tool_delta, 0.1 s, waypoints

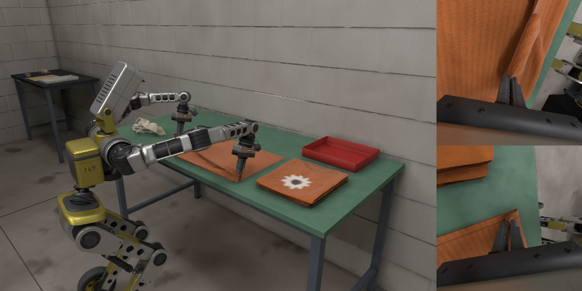R 79 666 1373, -24 94 -23, -68 -34 -65, 7. L -234 624 1790, -19 96 -19, -69 -27 -67, 3. Base. Camera 1506, -1 36 93, 100 2 0

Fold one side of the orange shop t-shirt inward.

R500493505500500500501 L500458524496500500498 B500500500
